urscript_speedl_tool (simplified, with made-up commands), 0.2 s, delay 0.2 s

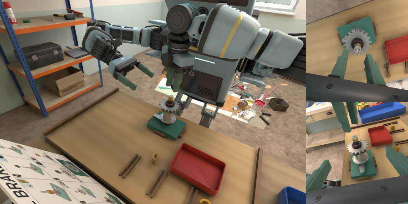R -21 297 548, 81 34 -48, -51 0 -86, 110. L 86 280 491, 1 100 1, 46 0 -89, 32. Base. Camera 495, 4 59 81, 100 -6 0

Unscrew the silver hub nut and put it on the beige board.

right: speedl(in_tool([0.000, 0.000, 0.000, 0.00, 0.00, 0.00]), a=5)
right: rq_move(0)
left: speedl(in_tool([0.000, 0.000, 0.022, 0.00, 0.00, -0.02]), a=5)
left: rq_move(180)
set_base([0.000, 0.000, 0.00])
